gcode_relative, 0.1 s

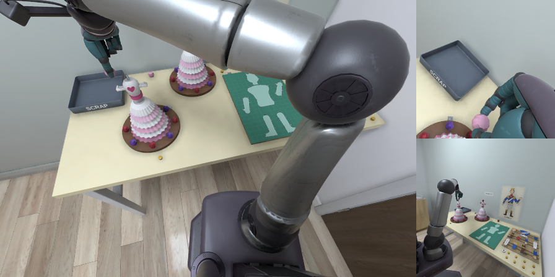R 390 432 255, -5 9 -99, 83 55 0, 10, tips 15 30 124, 15 64 125, 6 45 63, -10 42 56, -22 42 51. Base. Camera 9 157 546, 52 2 -86, 3 -100 0

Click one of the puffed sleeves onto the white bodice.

G91 G1 X-3.4 Y-2.0 Z-0.2 A0.0 B0.0 C0.0 S0.0
